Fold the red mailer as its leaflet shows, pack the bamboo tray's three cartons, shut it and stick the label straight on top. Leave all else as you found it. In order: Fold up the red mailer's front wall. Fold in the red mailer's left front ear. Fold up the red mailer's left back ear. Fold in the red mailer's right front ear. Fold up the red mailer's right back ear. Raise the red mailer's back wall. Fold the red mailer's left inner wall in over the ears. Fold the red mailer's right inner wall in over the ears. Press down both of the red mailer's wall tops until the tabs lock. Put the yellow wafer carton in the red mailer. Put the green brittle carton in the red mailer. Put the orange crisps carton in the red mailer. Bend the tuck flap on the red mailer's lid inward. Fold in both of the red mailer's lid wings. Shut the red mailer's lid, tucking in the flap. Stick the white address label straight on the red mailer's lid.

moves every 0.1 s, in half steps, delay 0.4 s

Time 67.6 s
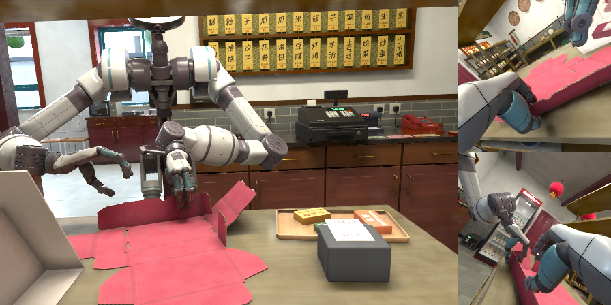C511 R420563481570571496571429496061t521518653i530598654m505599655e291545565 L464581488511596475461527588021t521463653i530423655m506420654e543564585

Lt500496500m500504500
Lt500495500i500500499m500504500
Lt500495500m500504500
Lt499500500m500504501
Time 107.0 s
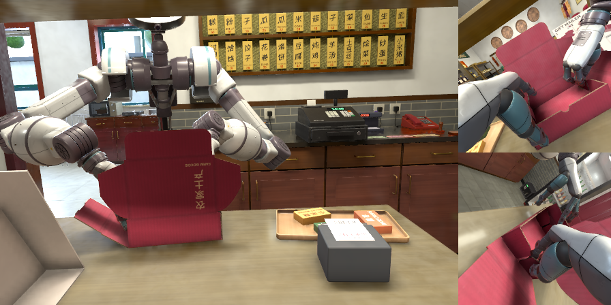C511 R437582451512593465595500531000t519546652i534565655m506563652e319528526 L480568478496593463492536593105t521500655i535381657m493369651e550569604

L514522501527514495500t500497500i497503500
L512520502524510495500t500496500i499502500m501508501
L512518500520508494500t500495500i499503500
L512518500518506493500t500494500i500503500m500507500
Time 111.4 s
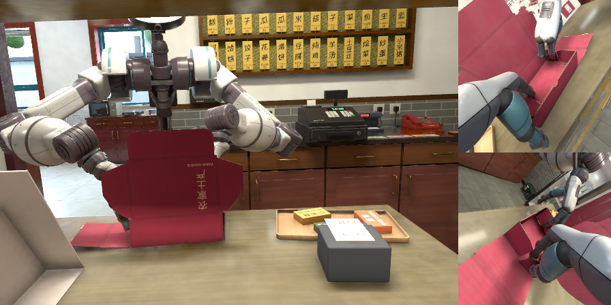C511 R437582451512593465595500532000t518546652i534564655m506564652e319529526 L487577480508600505536492593103t521502653i530382655m506376654e558553589

L499492494520500494500m499505500
L502492490520502494500
L502496490519504496500
L502496490515502495500m499503500
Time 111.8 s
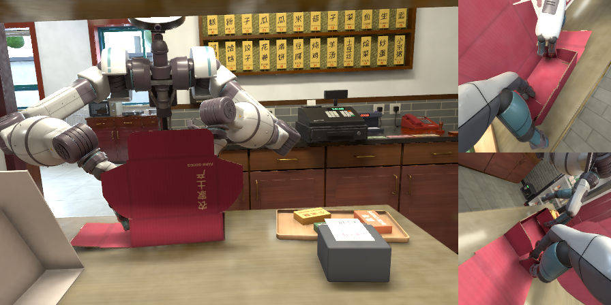C511 R437582451512593465595500532000t519547652i534564655m506564652e319528526 L486574480512597523534474590101t521502653i530382655m506379655e554549578

hold
L501500496502500498500
L502502498m499501500
hold
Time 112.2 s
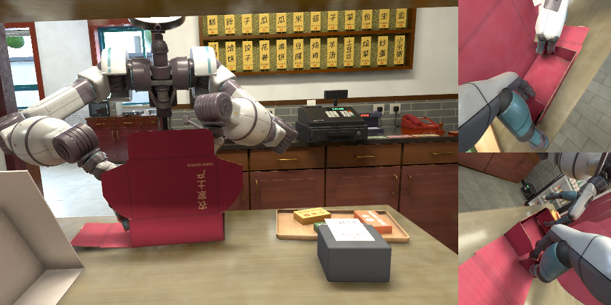C511 R437582451512593465595500532000t519547652i534564655m506564652e319528526 L486572479516592536535460585100t521502653i530382655m506382655e550545569

hold
L501502494506502501500t500498500i500502500m500503500
L502502488510506500500t500495500i500505500m500506500
L501502486510508500500t500491500i500509500m500509500
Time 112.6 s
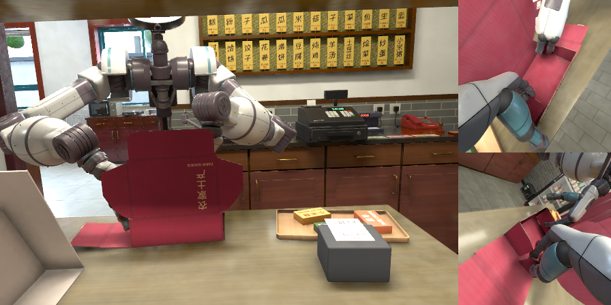C511 R437582451512593465595500532000t519546652i534564655m506564652e319529526 L486572479517590539535457583099t521502653i530382655m506383654e549544567

L501502486510508500500t500490500i500510500m500511500
L501502486513512498500t500489500i500511500m500512500
L501504486513516497500t500489500i500511500m500512500
L499504485513520497500t500490500i500510500m500510500
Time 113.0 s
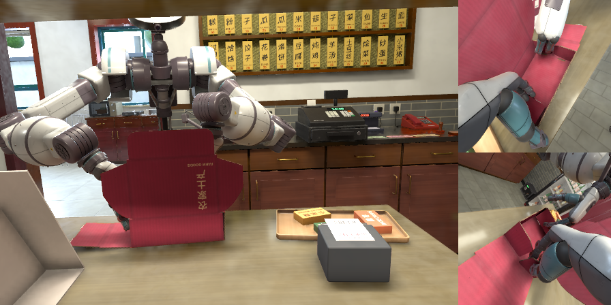C511 R437582451512593465595500532000t519547652i534564655m506564652e319529526 L487572477518589543537454580093t521499653i530386655m506386654e548543566

L499504485513522497500t500492500i500505500m500505500
L501504486513522497500t500498500i500503500m500503500e490464467
L501506486513520498500t500498500e498456469
L502504488509516498500t500497500i500505500m499502500e497466477
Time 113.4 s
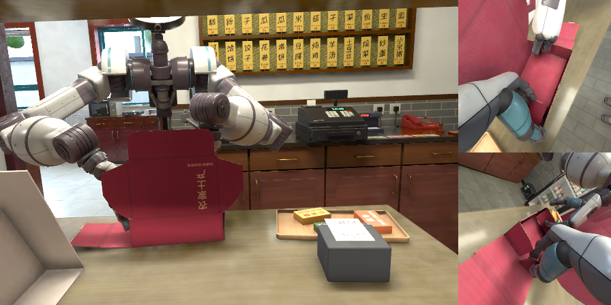C511 R437582451512593465595500532000t519547652i534564655m506564652e319528526 L487572475524585548544447572067t521486653i530399655m506399654e544540560

L502506492504510499500t500489499i500509499m499504500
L500508498497504504500t500499500i499500500m499499500
L504512501491496506500t500502500i500497500
L505514505482490510500
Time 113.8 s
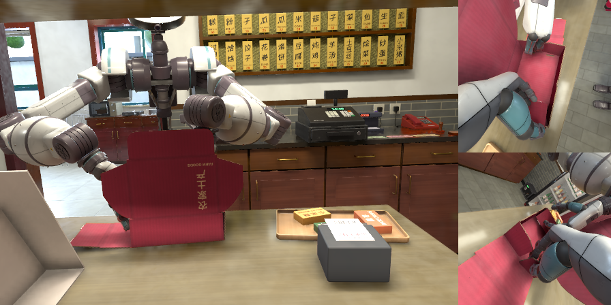C511 R437582451512593465595500532000t519547652i534564655m506564652e319529526 L487572473533579551554440559057t522481653i530403655m506404654e541533554

L504516509477486512500m500497501
L505512507484490509500i500499500m500497501
hold
hold
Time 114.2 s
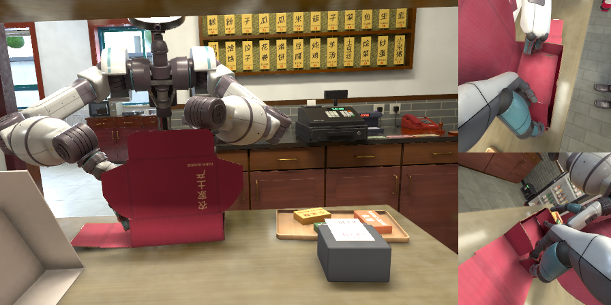C511 R437582451512593465595500532000t519547652i534564655m506564652e319528526 L487573472532582547556443560053t521479653i530405655m506405654e542533554

hold
R500516502t504519493i495486494m500497499
R500512502t501507498i498496498m500499499 Lm500499501
R502506502t500499500i501500500m500501500
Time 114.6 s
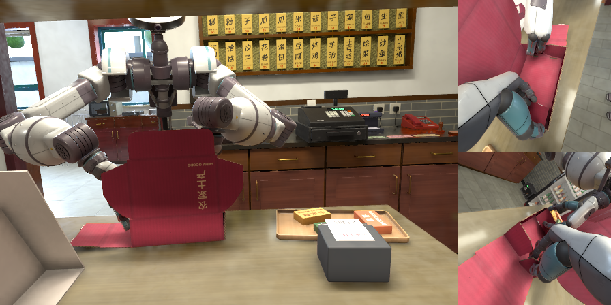C511 R437582451512593465595500532000t519547652i534564655m506564652e319529526 L487574473525588541555452568056t521480653i530404655m506403654e547537561

R502496502i502500500 Lm500500501
R501478506t501499500i501501500
R500460510t501500500i500501500m500501500
R498442518t501498500i501503500m500503500 Lm499500500
R498434522t501494500i501511501m500508501 Lt500497500
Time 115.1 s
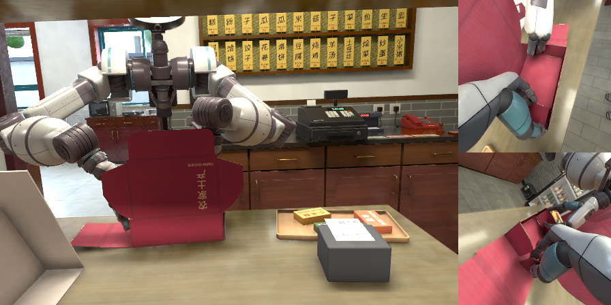C511 R437582452512593466595500533000t518546652i533566655m506565652e319528526 L487574473525588541555452568057t522481653i530404655m506403655e547537560

R497440524t502489500i499515500m500512501e482470496
R498458522t502488501i497514500m500514502 Lt500496499m500500499
R497478516502500500500t502488500i497511499m500514501
R498492510t501489500i497510499m500513501
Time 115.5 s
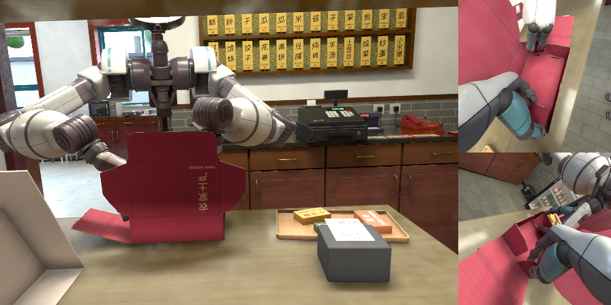C511 R437575454512593466594500533003t518543653i534567655m506566652e317526526 L487574473525588541555452568058t521482653i530404655m506403655e547537561

R496502507504502499500t501489500i498511499m500513500 Lt500495500
R494502507505504497500t500489500i498511500m500512500 Lm500501500
R491502506505508495500t500488500i499511500m500512500
R489502506507508495500t500488500i500511500m500511500
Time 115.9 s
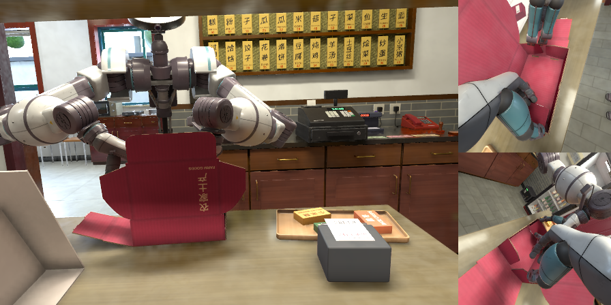C511 R436565458511593466595500533031t521531653i532583655m506581654e314521526 L487574473525588541555452568058t521482653i530404655m505403654e547537560

R487502505509510494500t500493500i500508500 Lt501494500
R487500505510512492500 L500506500m500502500
R483502505510514490500t501500500
R481502502512516490500t500501500 Lt501493500
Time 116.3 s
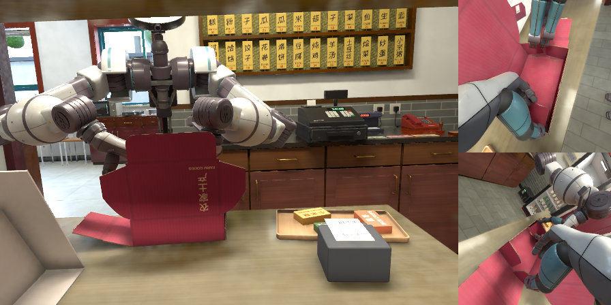C511 R435564460512594468595497530058t521518653i530596654m506597654e312521527 L487574473525588541555452568058t521482653i530404655m506403654e547537560

R479502502515518489500
R477502501515518489500
R473500501517520487500
R473500501519524486500 Lt501493499
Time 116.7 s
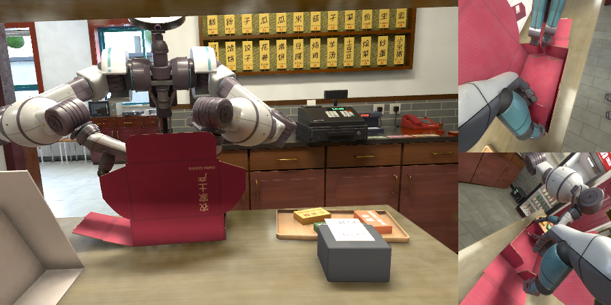C511 R432564461515595474597490521073t521511653i530604654m506604654e308522530 L487574473525588541555452568057t521482653i530404655m506403654e547537560

R472502498520526484500
R470502498520526482500 Lt501492499
R469504500520526482500e465496534
R471502500520528484500
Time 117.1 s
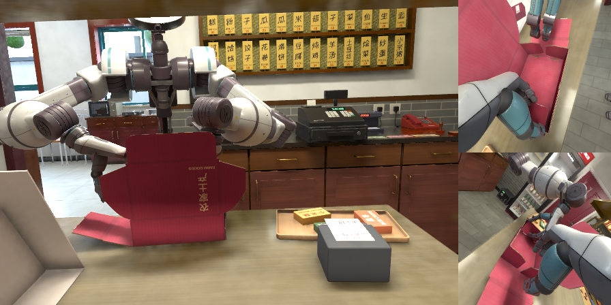C511 R427564462520596482598481506072t521512653i530604654m506604654e303523535 L487574473525587541555452568057t521481654i530404655m506404654e547537560

R472500498520528484500
R472504498522526482500
R470504496522526482500 Lt501492499
R470504498522528482500 Lm500501501
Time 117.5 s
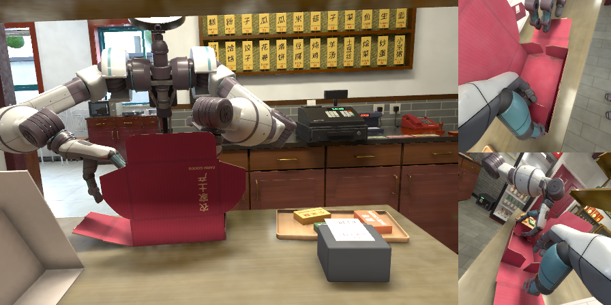C511 R422564463529595491594469484072t521512653i530604654m506604654e296524542 L487574473525587541555452568057t521481653i530404655m506404654e547537560

R470502498520528484500
R472504498520526484500
R472504496522526482500
R472504496522528482500
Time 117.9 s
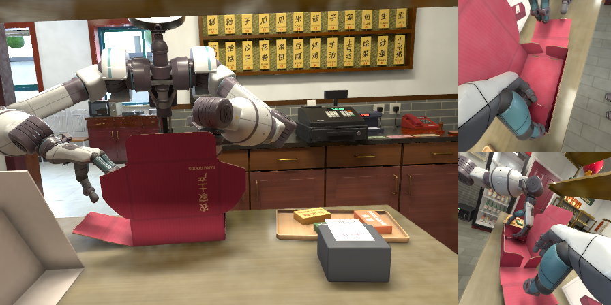C511 R417564463539592498585463463072t521512653i530604654m506604654e290523548 L487574473525587541555452568056t521481653i530404655m506404654e547537560

R470504498522528484500 Lm500501499
R470502498520528484500
R468504497520528482500
R470504498520526482500
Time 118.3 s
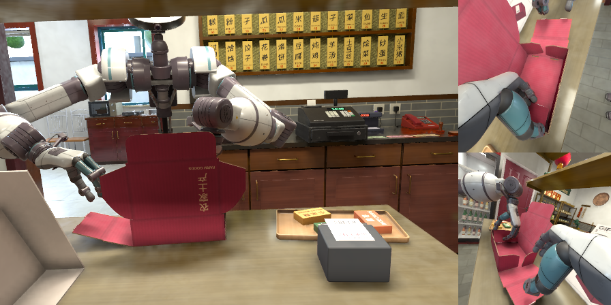C511 R410564463552586504569461439072t521512653i530604654m506604654e284522555 L487574473525588541555452568056t522480653i530404655m506404655e547537560

R470504498522526484500e478472520
R470504496522528484500e478466518
R468502496522528484500e478466518
R470504498520526484500e480468516 Lt500492500m500500499
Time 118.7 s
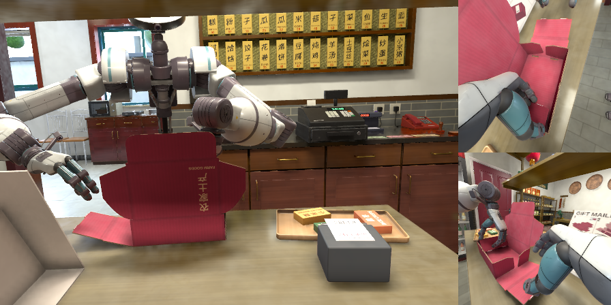C511 R405564462561579504552464423072t521512653i530604654m506604654e279519561 L487574473525587541555452568056t522480653i530404655m506404654e547537560

R480504500512516490500e488478510 Lm500500499
Re495490503 Lm499500500
Lm500500501
hold
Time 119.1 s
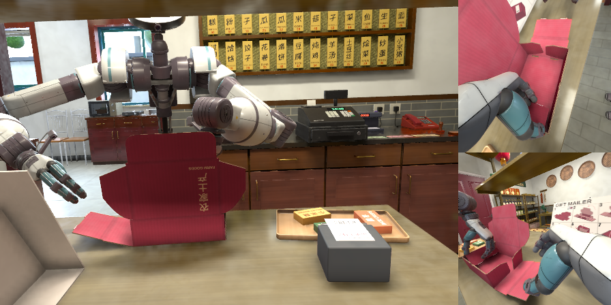C511 R398564462572569502528473408072t521512653i530604654m506604654e274513565 L487574473525587541555452568056t522480653i530404655m506404654e547537560

hold
R500500498
Lt500492499
R500498498
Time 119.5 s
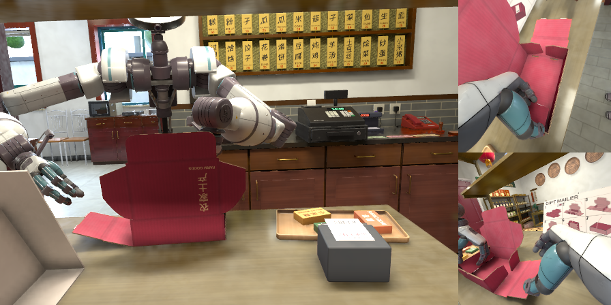C511 R395564462576566500520477405072t521512653i530604654m506604654e272510566 L487574473526587541555452568056t521480654i530404655m506404654e547537560

hold
R500500500 Lt500493499
hold
hold
R488526500515496497500e505526507 Lt500493499m499499501
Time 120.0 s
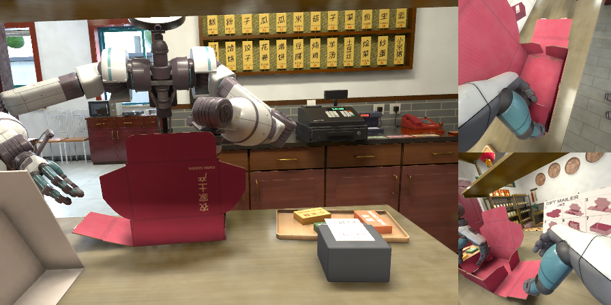C511 R395564462575566500520477405072t521512653i530604654m506604654e272510566 L487574473526587541555452568056t521480654i530404655m506404654e547537560

R475552501527494495500e510546510
R473564505532492494500
R479558504530492494500 Lt500493499m500499500
R487554503526494495500
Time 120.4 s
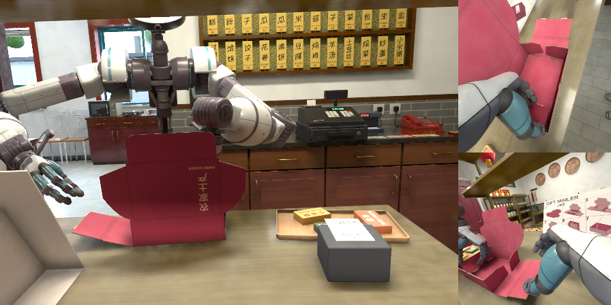C511 R395564462575566501521478405072t521512653i530604654m506604654e272510566 L487574473526587541555452568056t521480653i530404655m506404654e547537560

R495550503519496498500 Lt500493499
R504544503510496500500
R510538500504498501500
R522528501502500500500
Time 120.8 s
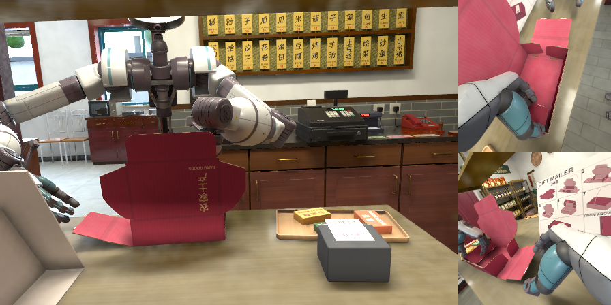C511 R390576464578560520526498403072t521512653i530604654m506604654e275519568 L487574473526587541555452568056t521480653i530404655m506404655e547537560

R532516503
R534504503
R535494501500500502500
R533478499496498507500e503476476 Lm500500499
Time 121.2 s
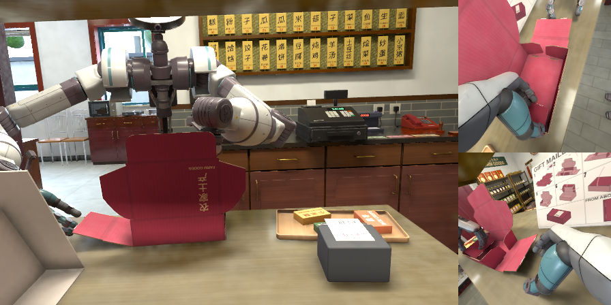C511 R391585465578558525528505404072t521512653i530604654m506604654e278525566 L487574473526587541555452568056t522480653i530404655m506403655e547537560

R535460497494498511500e500460471
R541440498491500513500
R551432502489502514500
R554436505483504515500 Lm499500501
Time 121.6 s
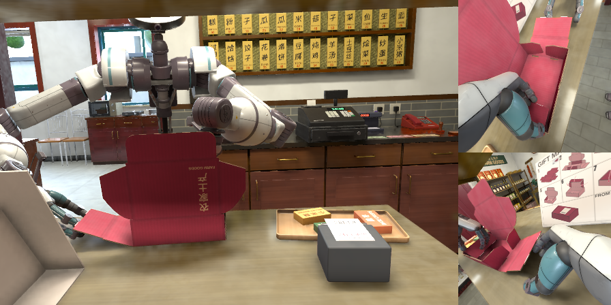C511 R398585465577558525528505404072t521512653i530604654m506604654e280526564 L487574473526587541555452568056t522480653i530404655m506403655e547537560

R554446507475504511500 Lt500494500
R554458507474504507500
R554466505478504506500
R555474503483502503500
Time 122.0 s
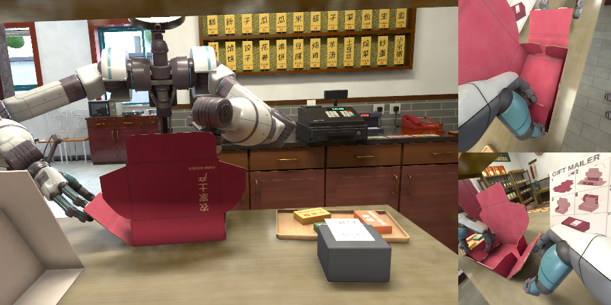C511 R407573465571567520527500404072t521512653i530604654m506604654e280517558 L487574473526587541555452568056t521480653i530404655m506403654e547536560

R555484503487500502500
R538492502 Lm501500500
hold
R502500498498500500500
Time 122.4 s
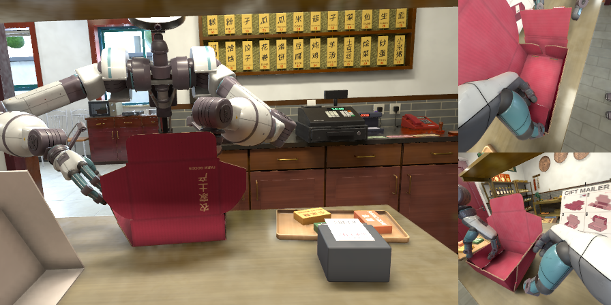C511 R418565466568573507524486404072t521512653i530604654m506604654e282518555 L487574473526587541555452568056t521480653i530404655m505404654e547537560

hold
hold
hold
hold
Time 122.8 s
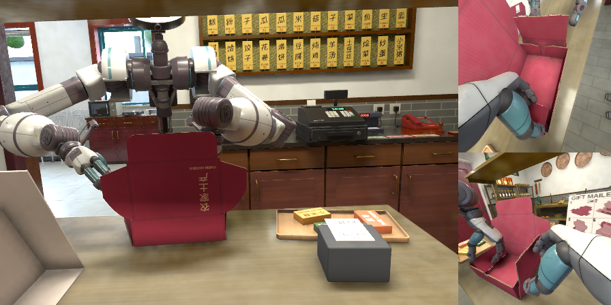C511 R425563466567574504525482405072t521512653i530604654m506604654e286523553 L487574473525587541555452568056t521480653i530404655m506404654e547536560

hold
R500502500
Ri500500501
R502502500 Lt500493499m499500500
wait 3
R521496498503496507500i500500499
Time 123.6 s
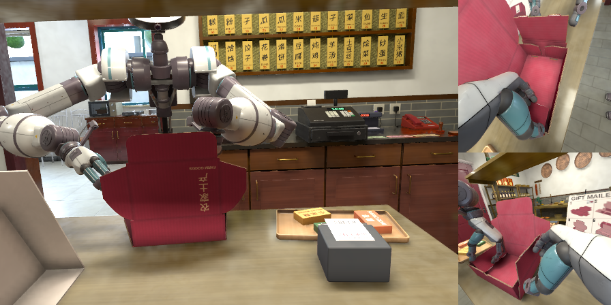C511 R425563466567574503524481405072t521512653i530604655m506604654e286523553 L487574473526587541555452568056t521480653i530404655m506404654e547536560

R540490496505494515500 Lt501493499
R550488496506492520500
R547492498506492522500i501500500e541492447
R543496499503494523500e543492448 Lm500500501
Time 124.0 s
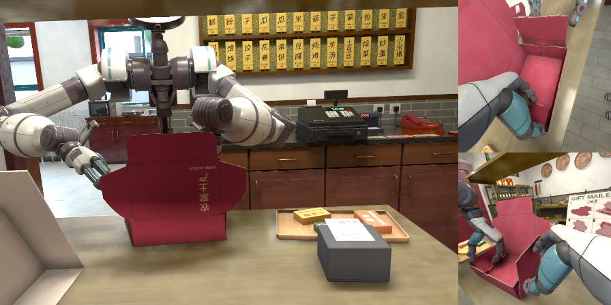C511 R425563467567574503524481405072t521512653i530604655m506604654e286523553 L487574473525587541555452568056t521480653i530404655m506404654e547537560

R543500501503494525500
R542506503503492527500
R540508502504492529500 Lt501494500
R537510499504492529500
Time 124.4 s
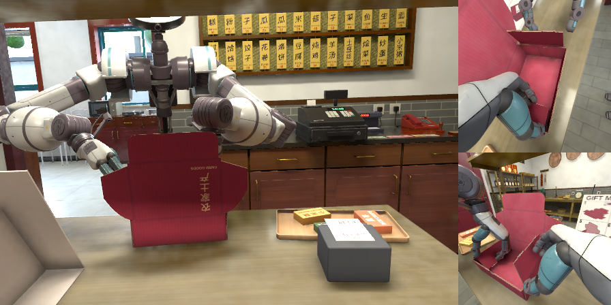C511 R433561466558581509531489406072t521512653i529604654m506604654e293523544 L487574473526587541555452568056t521480653i530404655m505404654e547537560

R533512499506492530500 Lm501500500
R527516497508492528500
R525516497508490528500 Lm501500499
R519516498509490526500i500501500 Lt500495500m500500499
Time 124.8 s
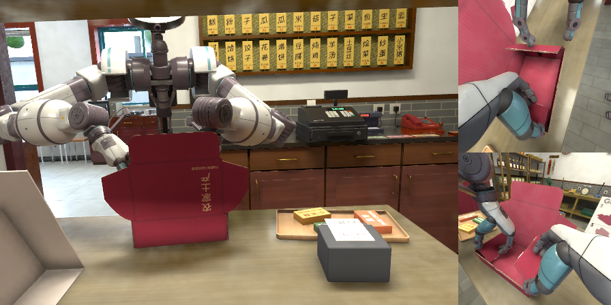C511 R441563467539591514537499407072t521512653i530604655m506604654e304522533 L487574473526587541555452568055t521480653i530404655m505404655e547537560

R515514497509492524500
R511516496510492522500
R509516496510492520500e543482472 Lm499500500
R507516495510494518500
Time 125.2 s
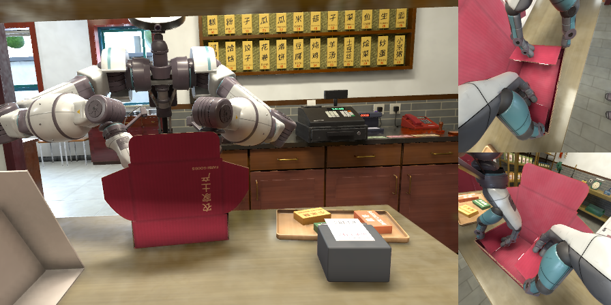C511 R446565467519596521542512410072t521512653i530604655m506604654e316520524 L487574473526587541555452568056t522480653i530404655m507404655e547537560

R507518495513494517500m501501501
R505520497513496517500
R503520495515496515500m501502502
R499520494515494515500m500503502 Lm500500501
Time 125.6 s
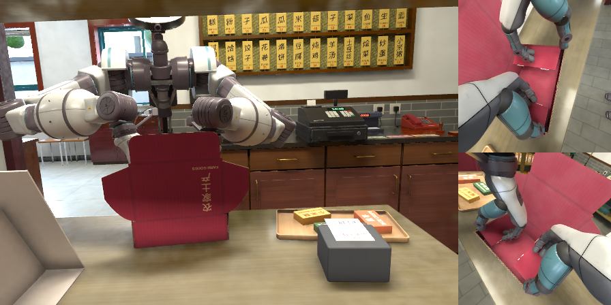C511 R447567466503596528544524413071t521512653i530604655m506603654e326516517 L487574473526587541555452568056t521480653i530404655m506404654e547537560

R500518492518492514500 Lt502495500
R496518491518484512500m499504501
R494518489520476510500 Lt502495499
R490518488521470508500
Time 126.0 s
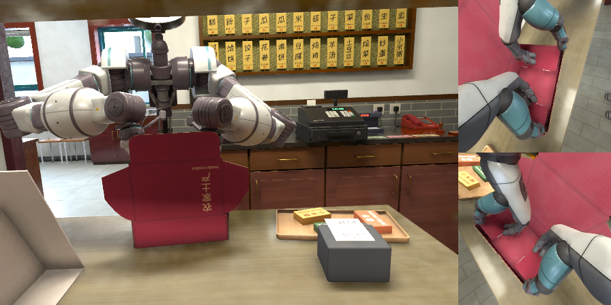C511 R448570466491593536543537418071t521512653i530604655m507602654e334514513 L487574473526587541555452568056t521480653i530404655m506404654e547537560

R490516488519470506500m499504500
R493510493511482504500
hold
R498502498500500500500
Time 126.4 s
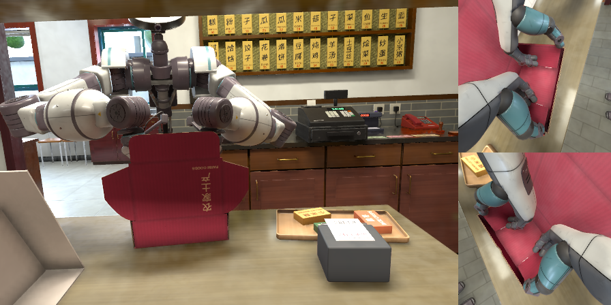C511 R447573465477586546550551430072t521512653i530604655m506604655e342513510 L487574473526587541555452568055t521480653i530404655m506404655e547537560

R498502498m499501500 Lt501495500m500499499
hold
Rm499500500
hold
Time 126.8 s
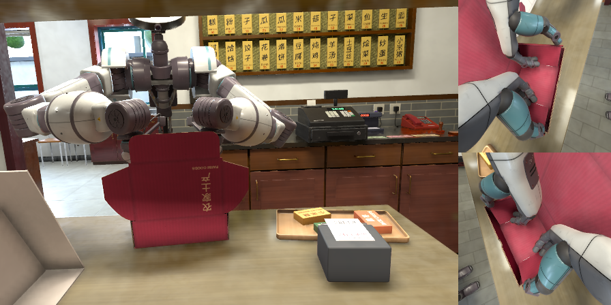C511 R445574464470582549557556440073t521512653i530604655m506606655e347513508 L487574473526587541555452568056t522480653i530404655m506404655e547537560

hold
Rm499499500 L505504495502492500500t501499500i500497500m500497500
R498504498500502502500 L508502489504486499500t501504500i500493500m500492500
R496506497 L513500486507480497500t501507500i500492500m499490501
R496506497502504502500m499499500 L513498486509478496500t500508500m499491501
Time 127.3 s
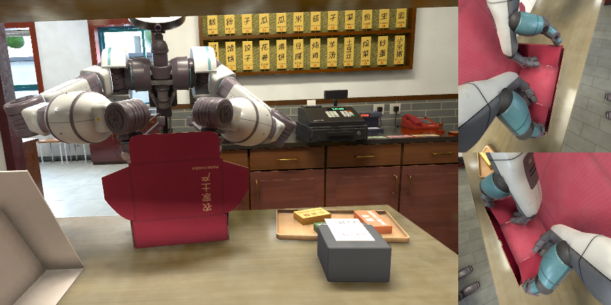C511 R445574464470582549557556440073t521512653i530604655m506606655e347513509 L487574473526587541555452568056t521480653i530404655m506403654e547537560

R496506499502506502500 L515498489511474496500t499506500i500498500
R496506499502508502500m499499501 L512500490509472498500
R492508498503514505500 L516504493509470498500
R491508496505520505500e498496500 L517506495511468496500m500501500
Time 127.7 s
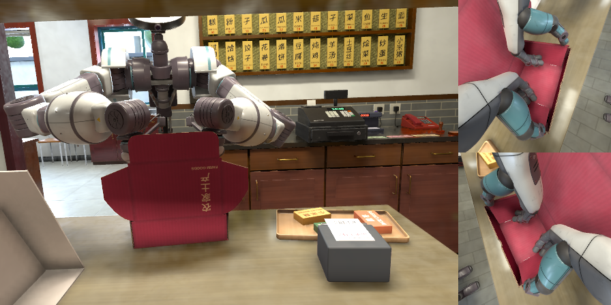C511 R445574464470582549556556439073t521512653i530604655m506605654e347513509 L488574472523586545551450570061t522481653i530400655m506399654e546536559

R489510494507526506500 L515508495513470497500m500502500
R487510491511530504500 L513508495511472498500m499504500
R487510493511528504500 L513510497511474498500m498504500
R485512493511522506500m498499500 L516510499511478496500m497505500
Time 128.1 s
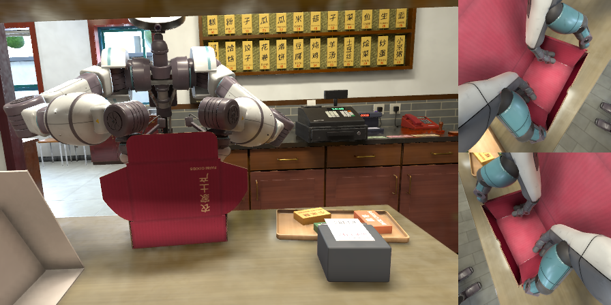C511 R444575464472581551551558437072t521512653i530604655m505605655e347514509 L491574470514582556533443575074t522488653i530396655m506391655e544535557

R485512493509516506500 L516512499511484496500m497505500
R485514495509514506500m497498500 L516514501509488496500
R485514495509510506500 L516514501509490496500m495505500e503490495
R487514495509506508500 L516516501511492496500m494505501e507482493
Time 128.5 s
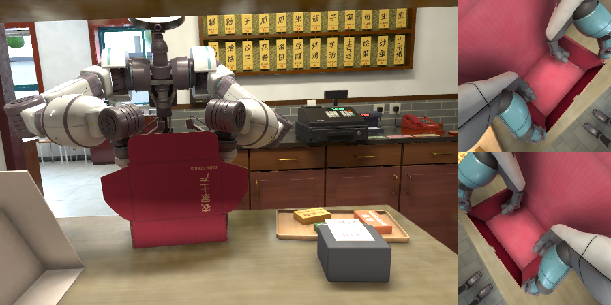C511 R443576463481577561538563432073t521512653i530604655m508605655e347514509 L492574469501577564518437576074t521488653i530396655m508392654e542535556

R486516497m495499500 L516516501m493505501e508482491
R486518497507506507500m494499500 L516518503509496494500m493504501e506486493
R487514495m494499501 Lm492502501e505490497
R489512496505504507500m494500501 Lm494501501
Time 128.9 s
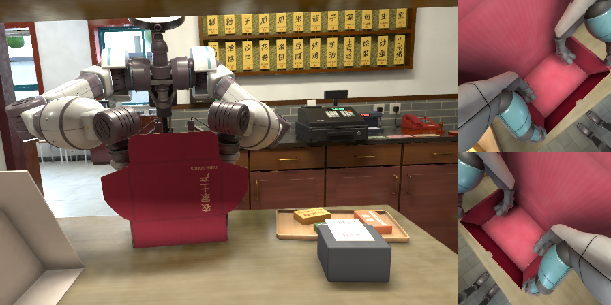C511 R443576462485574566533567433072t521512653i530604655m510604654e348515509 L492575468496574567514434574073t521488653i530396655m510394654e541535555

Rm493500501 Lm493500502
Rm493501501 Lm493500502
Rm492501501 Lm493499502
Rm493502501
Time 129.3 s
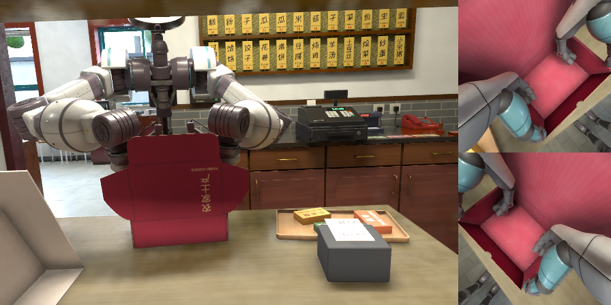C511 R443577462485572568532568434071t521512653i530604655m509603653e349515508 L492575468496572569514432572071t521488653i530396655m508398653e542531553

Rm494502501 L516512503505494495500m494498501
hold
R486510497501506506500t500503500i500497500m499499501 L517512506501496494500t500497500i500503500m498500500
R486512497497510505500t501506500i500496500m500499500 L517514506497496495500t500495500m500502500
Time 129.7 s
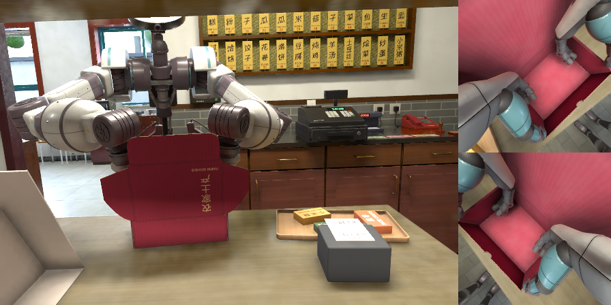C511 R443577462485572568532568435071t521512653i530604655m506603654e349515508 L492576468496572569514432572071t521488653i530396655m506398654e542531553

R488514498493512503500t501514500i499492500m500496500 L515516505493496494500t500488500i500507500m500504500
R490518498t501520498i499487499m499493500 L513520505495498495500t501482499i500511499m499505500
R492522500497506504500t500499500i500501500m498500501 L511524506497498495500t500502500i500499500m498497501
R494528501497502504500t499497500 L511528506i500496500
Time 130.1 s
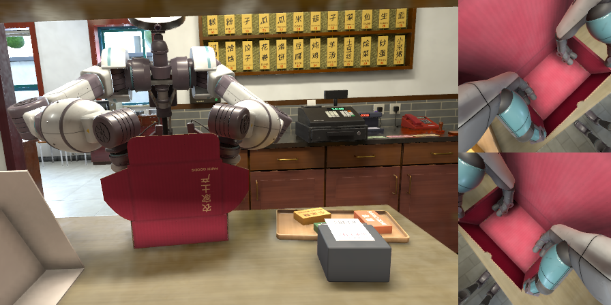C511 R443577462485572568532569435071t521512653i530604655m505603654e349515509 L492576468496572569513432572071t521488653i530396655m505398654e542532553

R494530501497500504500t499497500m497501501 L507530504498500498500t498505500
R496524501496498501500t498500500 L506522501496502497500m497496502
R500516502494492501500t497503500m496503501 L502514500495506497500m496495502
R502506502492488500500t497505500m497504501 L498504500492510498500t495496500m496495501
